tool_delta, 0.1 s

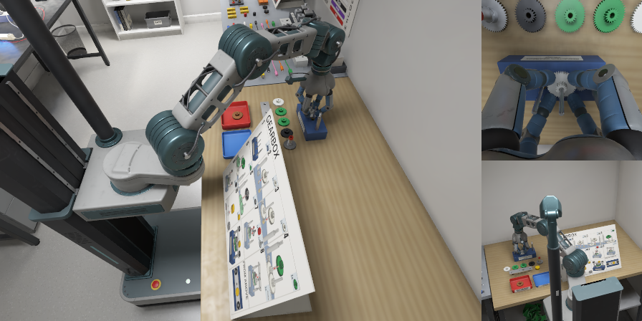R 224 637 706, 0 100 0, 64 0 77, 32, tips 0 -26 158, 25 0 157, 0 25 158, -25 0 157. Base. Camera 1553, -4 80 60, 100 5 0

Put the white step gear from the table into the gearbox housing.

R500500486500500500499t500500499i500500500m500500500r499500500 B500500500
